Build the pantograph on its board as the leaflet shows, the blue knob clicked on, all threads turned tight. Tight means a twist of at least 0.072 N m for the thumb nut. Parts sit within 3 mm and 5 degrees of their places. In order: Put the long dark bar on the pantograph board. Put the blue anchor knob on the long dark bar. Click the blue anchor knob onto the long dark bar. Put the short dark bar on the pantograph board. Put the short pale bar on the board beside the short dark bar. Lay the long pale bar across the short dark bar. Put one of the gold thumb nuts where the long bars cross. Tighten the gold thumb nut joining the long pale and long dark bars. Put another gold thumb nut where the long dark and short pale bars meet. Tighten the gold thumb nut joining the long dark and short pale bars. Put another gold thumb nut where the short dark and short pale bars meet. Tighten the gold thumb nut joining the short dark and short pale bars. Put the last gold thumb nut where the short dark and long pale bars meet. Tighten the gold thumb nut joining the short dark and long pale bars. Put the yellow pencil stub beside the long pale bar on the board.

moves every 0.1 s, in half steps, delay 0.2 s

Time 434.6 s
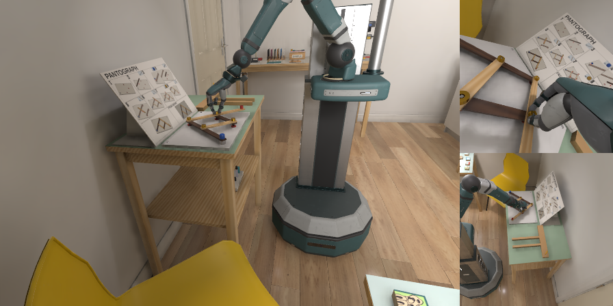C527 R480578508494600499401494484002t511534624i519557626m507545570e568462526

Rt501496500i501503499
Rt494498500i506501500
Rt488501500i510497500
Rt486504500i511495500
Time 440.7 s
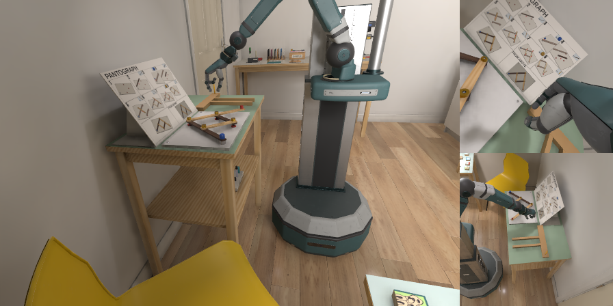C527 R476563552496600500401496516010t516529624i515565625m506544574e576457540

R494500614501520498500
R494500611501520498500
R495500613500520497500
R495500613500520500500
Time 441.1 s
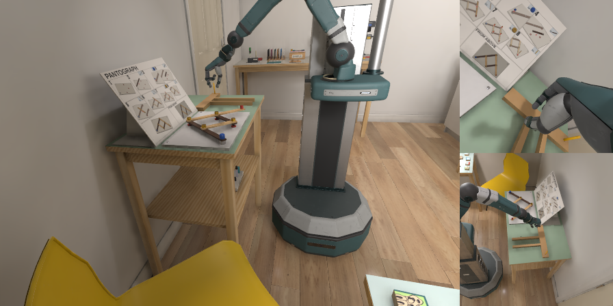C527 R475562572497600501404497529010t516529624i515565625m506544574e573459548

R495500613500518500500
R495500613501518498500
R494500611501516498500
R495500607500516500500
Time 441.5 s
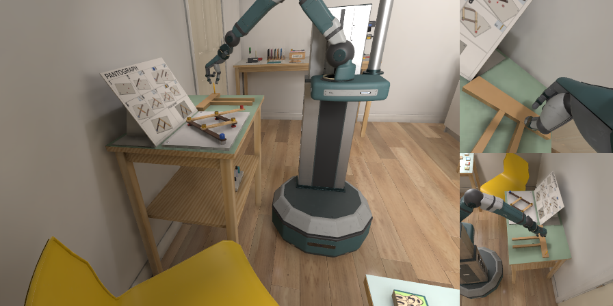C527 R473562595499600500409499542010t516529624i515565625m506544574e569464556

R497502598500514500500
R499510577500510500500
R499518551500506500500
R501514527500504500500
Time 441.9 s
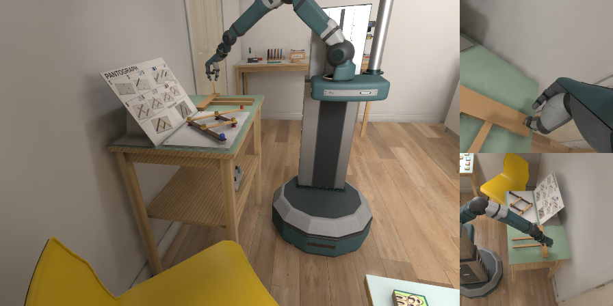C527 R471563616500600500414500552010t516529624i515565625m506544574e565471565

R501506511
hold
hold
hold
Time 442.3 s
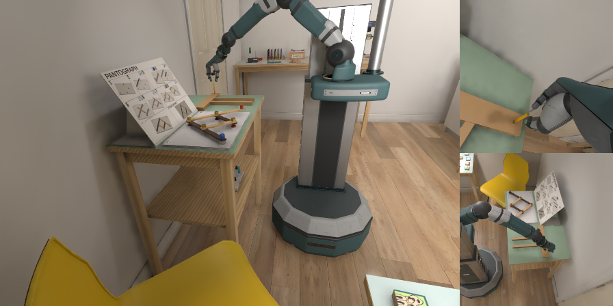C527 R471565621500600500416500554010t516529624i515565625m506544574e564473567

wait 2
R500514500
R498528499
R498532499
R498526499
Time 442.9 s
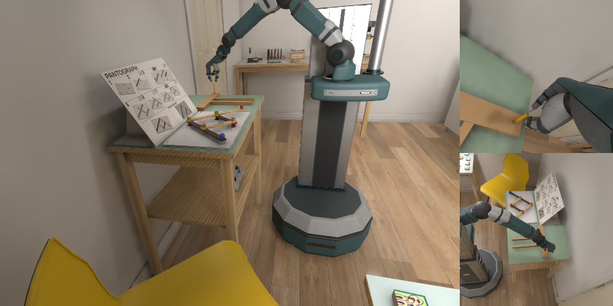C527 R471567621500600500416500554010t516529624i515565625m506544574e563474567

R500514500
hold
hold
R500500500
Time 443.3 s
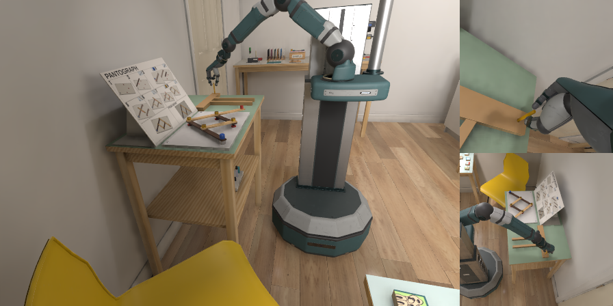C527 R471572621500600500416500554010t516529624i515565625m506544574e562475568

Rt499504500i500495500
hold
Rt500504500i501495500
Rt500503500i501494500
Rt500503500i500495500
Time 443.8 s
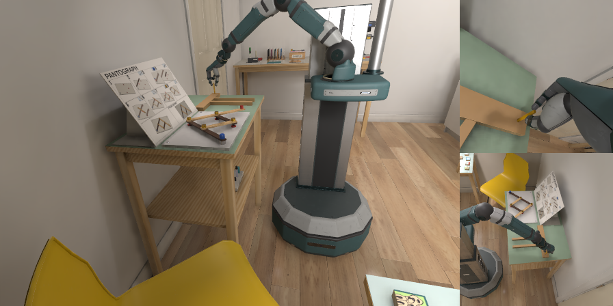C527 R471572621500600500416500554004t515533624i516560626m506544574e562475568

Rt500503500i500494500
Rt500503501i500494500
Rt500504500i501494499
Rt500501500i500496499
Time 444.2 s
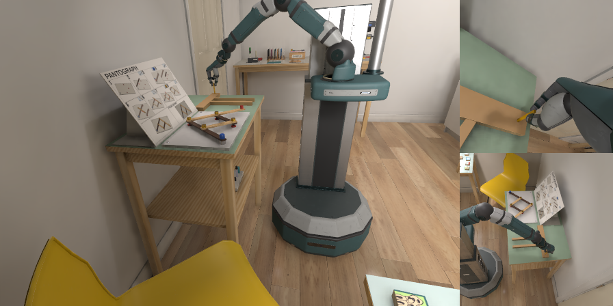C527 R471572621500600500416500554000t515535624i516555626m506544574e562475568

Rt501505498i501495498m500500497
hold
Rt501508498i501493498m500500497
Rm500500497
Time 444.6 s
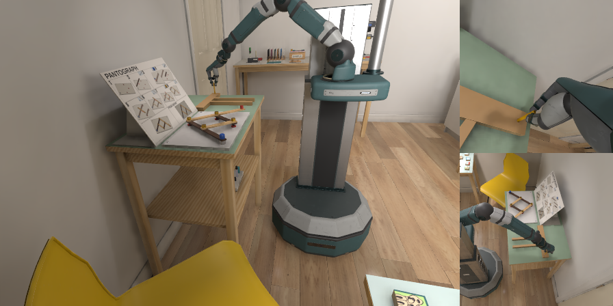C527 R471572621500600500416500554000t515535624i516554626m506544572e562475568

hold
Rm500500497
R500498500
R500484500m500500497
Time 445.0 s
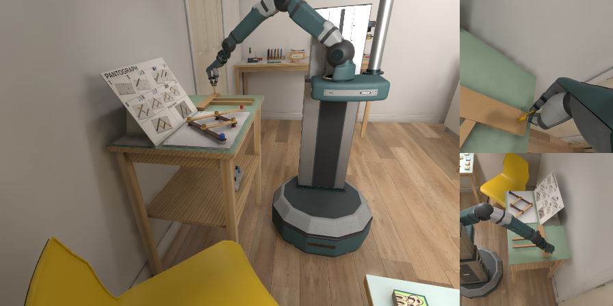C527 R471572621500600500416500554000t515536625i516554626m506544569e562475568

R499470502
R497462500
R498464499
R500478500
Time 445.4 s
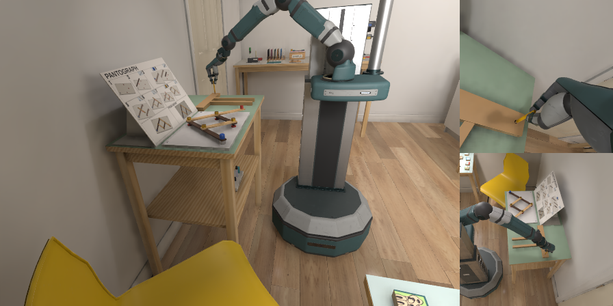C527 R471567621500600500416500554000t515536625i516553626m506544567e564473567

R500492500
hold
hold
hold
hold
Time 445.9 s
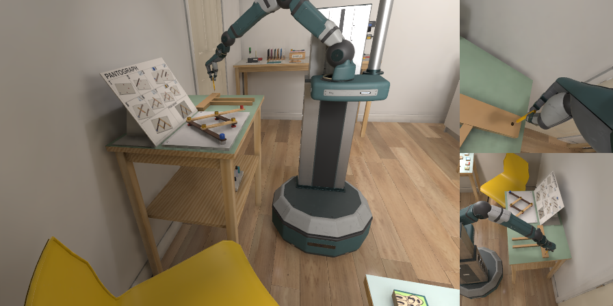C527 R471564621500600500416500554000t515536625i516553626m506544566e564472567

hold
R508488481500496500500
R516476459502494501500
R525476432502492501500
R530488413500490500500
R534494406500488500500
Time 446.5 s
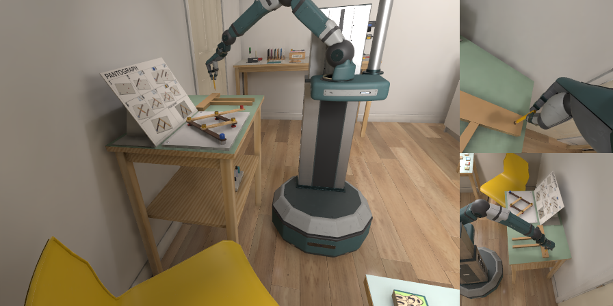C527 R473561615499600501414499551000t515536625i516553626m506544566e568467562

R533494403502488501500
R533494403502486501500
R533494403500486500500
R533494403500486500500
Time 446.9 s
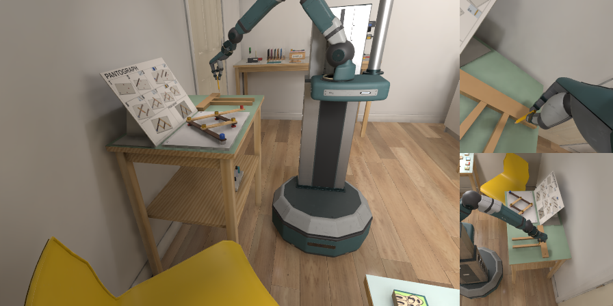C527 R480559596498600501410497543000t515536625i516553626m506544566e577458553

R533494400499486502500
R532494402499484502500
R532494402500482500500
R533494403500482500500
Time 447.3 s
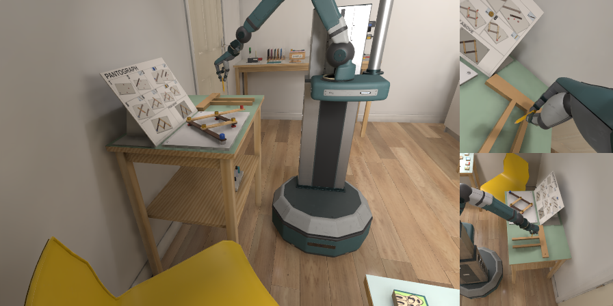C527 R488558576496600501406496533000t515536625i516553626m506544566e586453544

R532492402500482500500
R533492400499480502500
R533494400499480502500
R533494400499478502500
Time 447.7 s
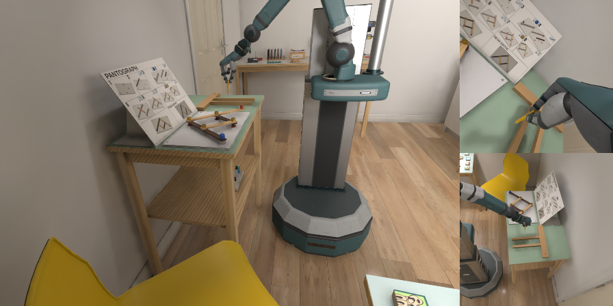C527 R495556556495600502402495520000t515536625i516553626m506544566e595449538

R533494400500476500500
R532494402500476500500
R531496406499478502500
R523510425499484502500
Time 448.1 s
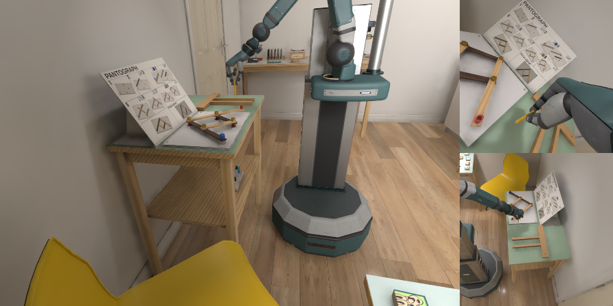C527 R504555534494600501400494502000t515536625i516553626m506544566e603448534

R514520452499488502500
R506518474498494499500
hold
hold
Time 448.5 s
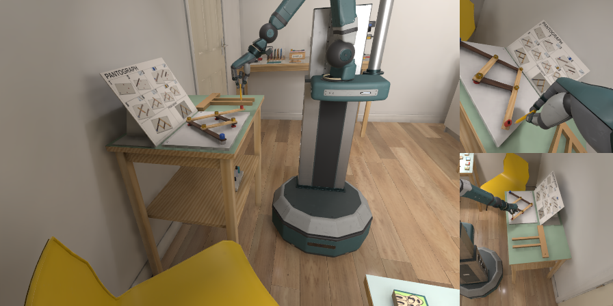C527 R507557524493600500401493493000t515536625i516553626m506544566e604447533

hold
hold
hold
hold
R498502499499500502500
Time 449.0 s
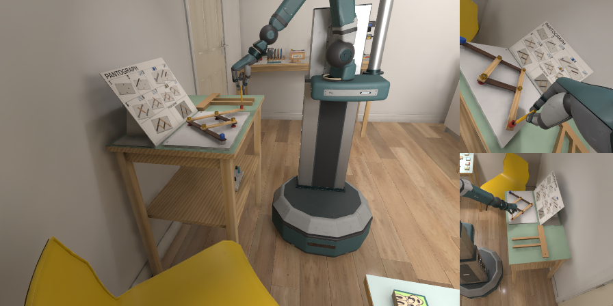C527 R507558523493600500401493493000t515536625i516553626m506544566e604447533

R498504499499502504500
R500512500
R500522500499502502500
R499528502
R499530502
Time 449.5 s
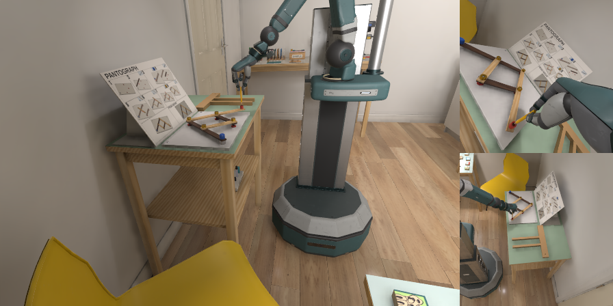C527 R507560522491600499401491493000t515536625i516553626m506544566e602448533

R500528500
R501526498
R500522500
R500518500
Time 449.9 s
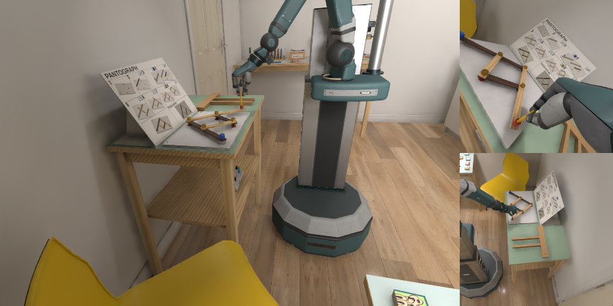C527 R507566523491600499401491494000t515536625i516553626m506544566e596449533

R500510500
hold
R500500500
hold
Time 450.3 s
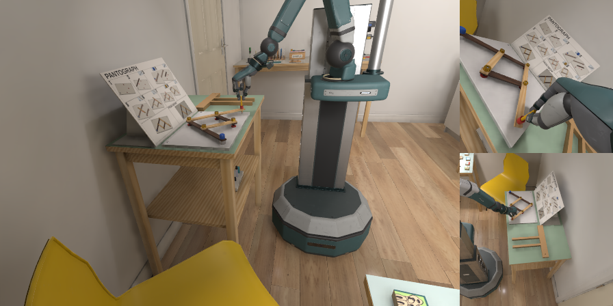C527 R507569522491600499401491494000t515536625i516553626m506544566e594449532

hold
Rt501505499i501496499
Rt500502500i500499500
Rt500499500i500501500
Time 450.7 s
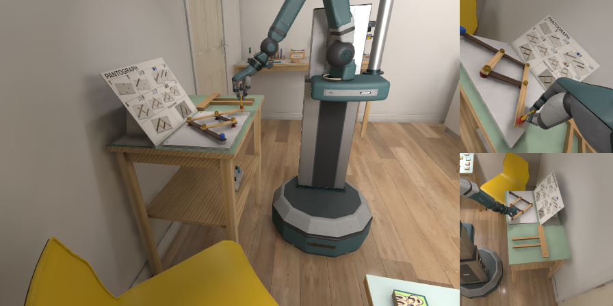C527 R507569523491600499401491494000t515536625i516554626m506544566e594449532

Rt500496500i500503500
Rt500495500i499505500
Rt500488499i498520499m500500504
Rt500489499i498521499m500500506
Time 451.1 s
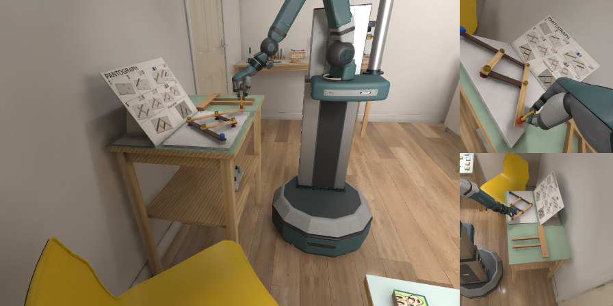C527 R507569523491600499401491494001t515532625i517553626m506544566e594449532

Rt500495499i499511498m500500506
Rt500501500i500502499m500499503
Ri500497500m500500502
Rm500500502
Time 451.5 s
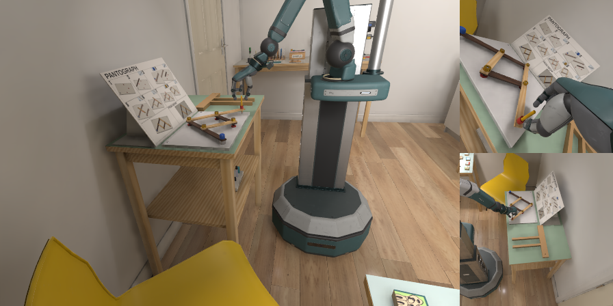C527 R507569523491600499401491494017t515524624i515570625m506544572e594449532

Ri500498500
R500498500
R500494500
R500486500
R500478500
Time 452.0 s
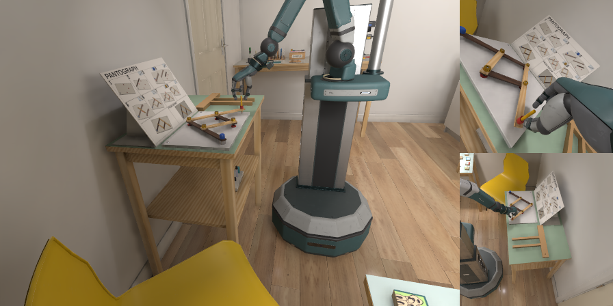C527 R507569523491600499401491494014t515526624i515568625m506543574e595449532

R500474500
R500466500
R500462500
R500462500
